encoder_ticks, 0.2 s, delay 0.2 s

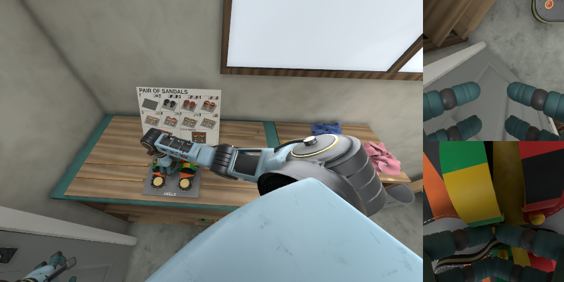R joints 36 2 -36 56 21 -97 84, 486 -125 889, -17 -11 -98, 55 -84 0, 2, tips 19 -8 107, 19 9 107, -19 4 108, -19 -6 108. L joints -18 8 13 128 13 -101 -6, 343 316 961, 17 0 -98, -98 0 -17, 22, tips 19 19 109, 19 -19 109, -19 -19 109, -19 19 109. Torso joints 873. Base. Head -40 53. Camera 109 -47 1565, 46 -39 -80, -64 -77 0
2456,2075,1644,2690,2282,939,3008,2,19,-8,107,19,9,107,-19,4,108,-19,-6,108,1840,2139,2195,3502,2198,899,1985,22,19,19,109,19,-19,109,-19,-19,109,-19,19,109,873,0,0,2048,1594,2652

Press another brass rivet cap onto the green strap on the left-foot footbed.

2463,2083,1628,2696,2299,930,3019,0,19,5,97,19,-9,90,-19,-15,88,-19,13,88,1837,2138,2196,3504,2198,901,1985,21,19,19,109,19,-19,109,-19,-18,109,-19,18,108,874,0,0,2048,1595,2652
